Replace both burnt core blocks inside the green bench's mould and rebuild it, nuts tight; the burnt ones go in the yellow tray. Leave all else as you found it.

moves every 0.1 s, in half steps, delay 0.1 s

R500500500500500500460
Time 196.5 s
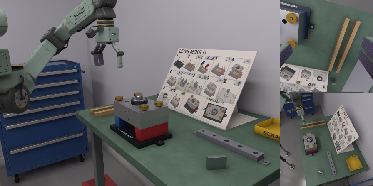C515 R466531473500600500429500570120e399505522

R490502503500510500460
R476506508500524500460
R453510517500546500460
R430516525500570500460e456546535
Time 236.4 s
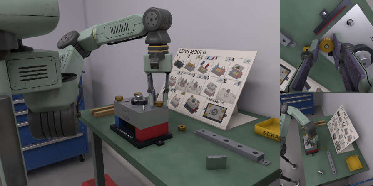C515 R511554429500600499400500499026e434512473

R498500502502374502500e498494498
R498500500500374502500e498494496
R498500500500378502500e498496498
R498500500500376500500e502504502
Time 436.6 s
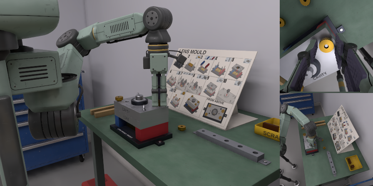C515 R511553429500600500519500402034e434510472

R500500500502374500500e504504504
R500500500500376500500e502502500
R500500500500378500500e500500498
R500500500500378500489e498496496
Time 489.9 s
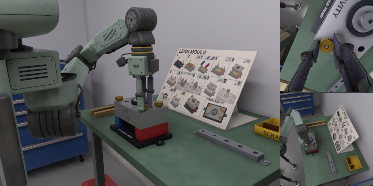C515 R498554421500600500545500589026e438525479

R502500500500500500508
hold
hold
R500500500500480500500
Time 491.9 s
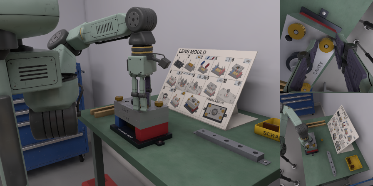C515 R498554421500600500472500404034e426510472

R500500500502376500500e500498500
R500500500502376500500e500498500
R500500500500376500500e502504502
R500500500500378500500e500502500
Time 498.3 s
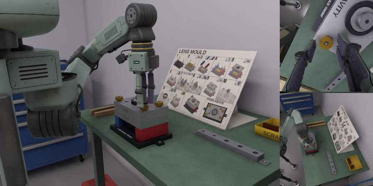C515 R499548422500600500535500594044e437522478

R538482581500392500500e444444472
R543492597500386500500e454452473
R546500605500384500500e466454472
R546504603502386500500e484462479
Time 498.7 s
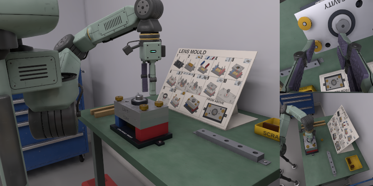C515 R507545439499600499460500592044e428511472

R541514593504386500500e502488494
R536530582504386498500e511512507
R529556564502384498500e507522512
R521576545502388500500e503534518
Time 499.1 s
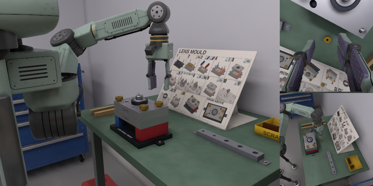C515 R515549458500600499405500532044e429511473

R514590529502394500500e499532516
R509592517502404500500e495534516
R505572510502426498500e497538516
R504546506502452498500e499530512
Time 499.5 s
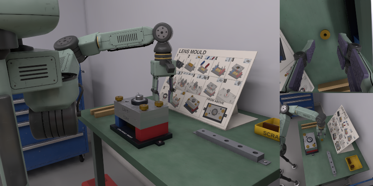C515 R517567464499600499408499460044e429519476

R502524502502476500500
R500508500500492500500
hold
hold
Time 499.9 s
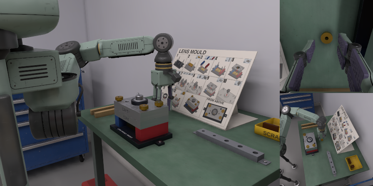C515 R518572464500600500416500446044e429520477

R500514500
R500526498
R500536498
R498538498
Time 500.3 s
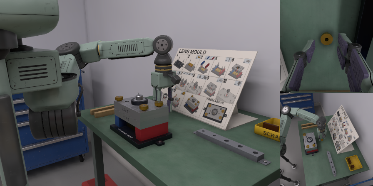C515 R518575464500600500416500446044e429522478

R498532500
R500524500
R500514500
hold
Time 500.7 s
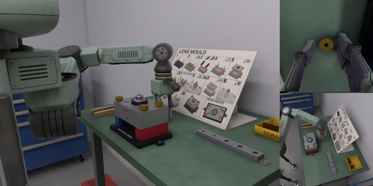C515 R518581464500600500416500446044e429525478

hold
R500498500500500500477
hold
hold
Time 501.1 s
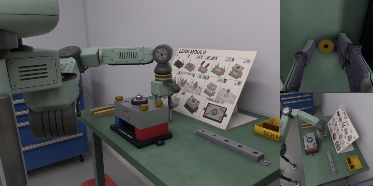C515 R518582464500600500416500446040e429525478

hold
hold
hold
hold
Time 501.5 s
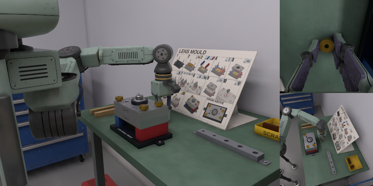C515 R518581464500600500416500446026e429525478

hold
R500500500500500500492
hold
hold
hold
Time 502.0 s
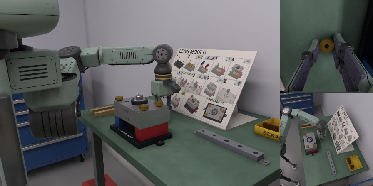C515 R518581464500600500416500446026e429525478

hold
R500480500500494500500
R498460500500482500500
R492448499500448500500e493466486
R488448499502416500500e489476489
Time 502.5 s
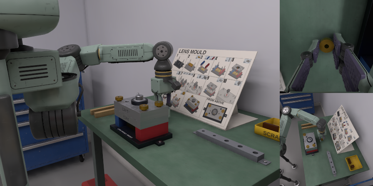C515 R517576464500600500421500439026e428521477

R486448499500396500500e489478489
R486452497500392500500e491484491
R486452497500390500500e489474487
R486454497500390502500e491478489
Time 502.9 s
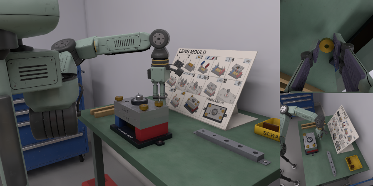C515 R514566463500600500484500401026e425516474

R486450499500390500500e493484490
R486452499500392500500e491480489
R484454497500392500500e491484491
R482456497500388502500e489478487
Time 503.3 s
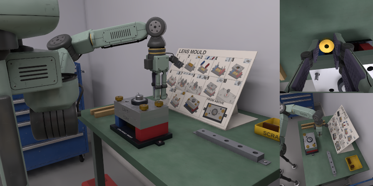C515 R511555463500600500559500419026e423512472

R480462497500390500500e485482487
R478466496500390500500e483486487
R471472494500390500500e480502495
R468478494500392502500e480514503
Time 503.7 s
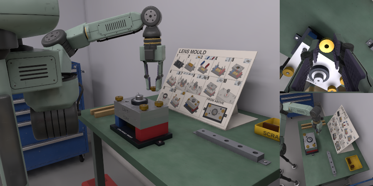C515 R507548462500600500599500486026e419510470

R460486495500390502500e470514500
R456494495500388500500e461510493
R455500493500392500500e459510491
R459504493498398500500e463512493
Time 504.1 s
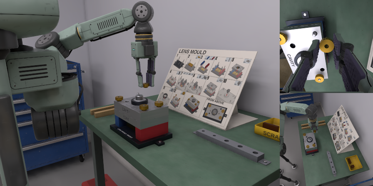C515 R498545461501600501579499561026e411513469

R474516496498426500500e473510494
R488524499498454502500e484504495
R498518500500480502500
hold
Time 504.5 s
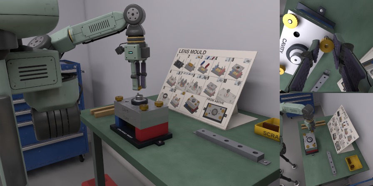C515 R494549461500600500543500590026e408514468

hold
hold
R500502500500498500500
R500506498500496500500
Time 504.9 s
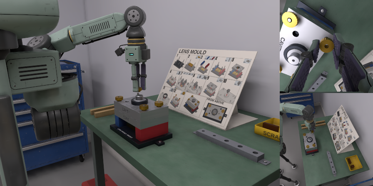C515 R494549460500600500542500591026e407514468

R500508498
R500508500
R500510500
R500510500
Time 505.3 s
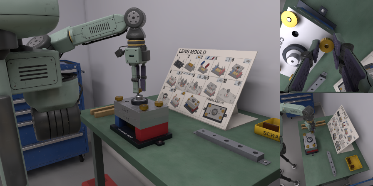C515 R494550460500600500541500591026e407514468

R500510500
R500508500
R500506500
hold
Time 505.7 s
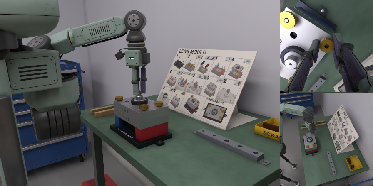C515 R493553460499600500541500591026e407515468

hold
R500500500500548498500
R500500500498598498500e507530518
R502500500498622500500e514534521
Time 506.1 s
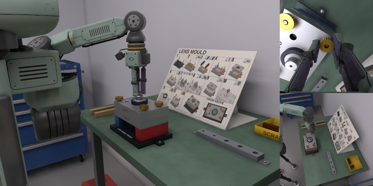C515 R493553460500600500560500580026e408518470

R502500498500626500500e509522513
R502500498500626500500e502506504
R502500498498622500500e496494496
R502502498498626500500e500500500
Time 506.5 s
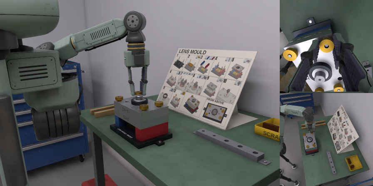C515 R493553461500600501600500503026e408520471

R502502498498626500500e500502502
R502502498498626500500e500498500
R502502498498624500500e500500500
R500502498498624500500e500502500
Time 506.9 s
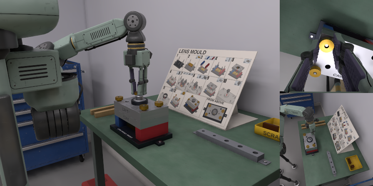C515 R493553461500600500564500423026e409520472

R500502498498624500500e500500500
R500502498498626500500e498496498
R500502498498624500500e502504502
R500502498498626500500e502504502
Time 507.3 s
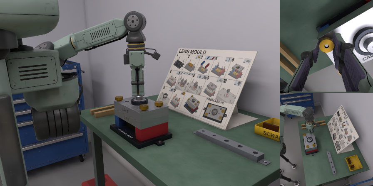C515 R494553461500600500481500402026e408521472

R500502498498626500500e500500500
R500502498498624500500e500500500
R500502498498626500500e502504502
R500502498498626500500e502504502
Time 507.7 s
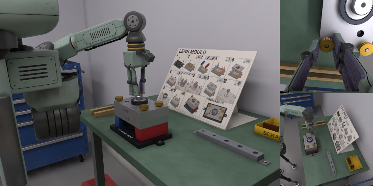C515 R494553461500600500411501455026e409521472

R500502498500624500500e502498500
R500502500500624500500e502498500
R500502500500622502500e500496498
R500502500500624502500e500496498
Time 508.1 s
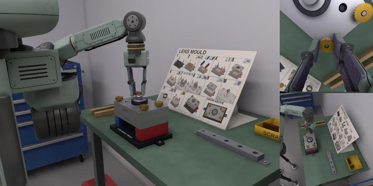C515 R494553460501600500409500541026e409521472

R500502500500626500500e504506504
R500502500500628500500e513526515
R500502500500618500500e511520511
R502502500500572500500
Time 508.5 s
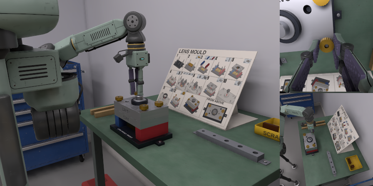C515 R493553460500600500476500597026e410524473

R502502500500528500500
hold
hold
R500500500500500500500
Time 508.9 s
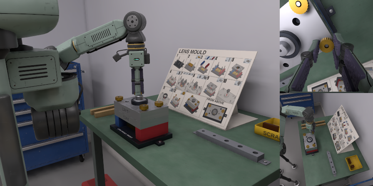C515 R493553460500600500498500600026e410525474

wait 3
R500500500500500500510
R500500500500500500508
hold
hold
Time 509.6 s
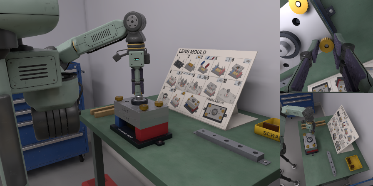C515 R493553460500600500498500600034e410525474

R500500500500496500500
R502500500500458500500
R502502500500410500500e480450473
R500502500500382500500
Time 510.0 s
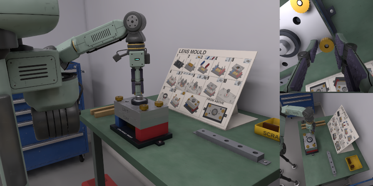C515 R494553460500600500479500598034e408520471

R498500500500376500500e484458473
R500500500500376500500e495490492
R500500502500376500500e502504502
R500498500500376500500e502506504
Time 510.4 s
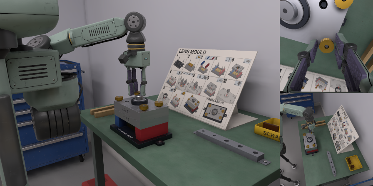C515 R494553460500600500411500545034e407515468

R500498500500376500500e498494496
R500500500500374500500e498494496
R500500500500376500500e500502500
R500500500500374500500e502510506
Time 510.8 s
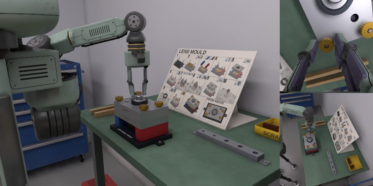C515 R494553460500600500410500457034e406515468

R500500500502378500500e502508506
R500500500502378500500e498496498
R500500500500378500500e498492494
R500500500500376500500e500498498
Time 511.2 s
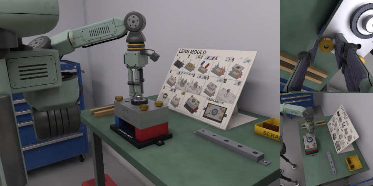C515 R494553460500600500476500403034e406514468

R500500500500374500500e502506504
R500500500500374500500e502508506
R500500500500374500500e500500500
R500500500500374500500e500494496
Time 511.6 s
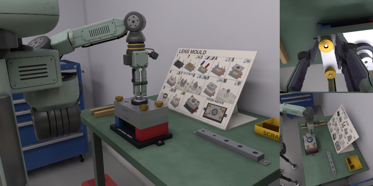C515 R494553460500600500562500421034e406515468

R500500500500376500500e500496498
R500500500500376500500e502502502
R500500500500378500489e504508506
R500500500500414500500e504506504
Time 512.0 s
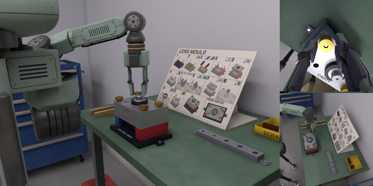C515 R494553460500600500600500499034e406515468

R500500500500464500500
hold
R502500500500500500494
hold
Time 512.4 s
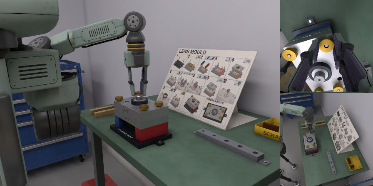C515 R493553460500600500597500526026e406515469

R502500500500504500500
R502500500500540500500
R502500500500588500500e514538523
R502500500500618500500e511528517
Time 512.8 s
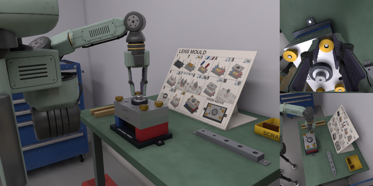C515 R493553460500600500600500507026e408519471

R502500500500626500500e505512508
R502500500500626500500e502502502
R502500500498626500500e500496498
R502500500498628500500e502504502
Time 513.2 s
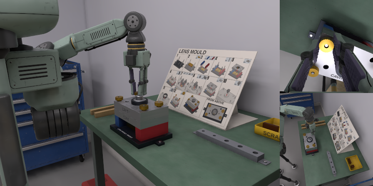C515 R493553460500600500569500428026e408520472

R502500500500630500500e502506504
R502500500500626498500e500502500
R502500500498624500500e496494496
R502500500498628500500e498496498
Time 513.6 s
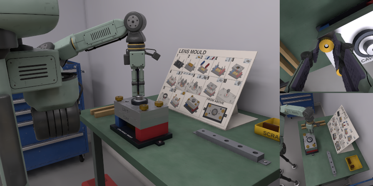C515 R493553461500600500486500401026e409520472

R502500498498628500500e500502502
R502500498498628498500e500504502
R502500498498628500500e500504502
R500500498498628500500e500500500
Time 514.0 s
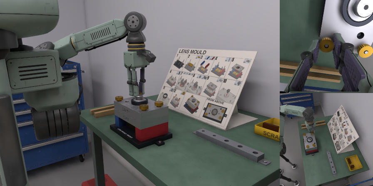C515 R493553461500600500413500450026e409521472

R500500500498624500500e498496498
R500500498498626500500e502504502
R500500498498626500500e504506504
R500500498500626500500e502500500
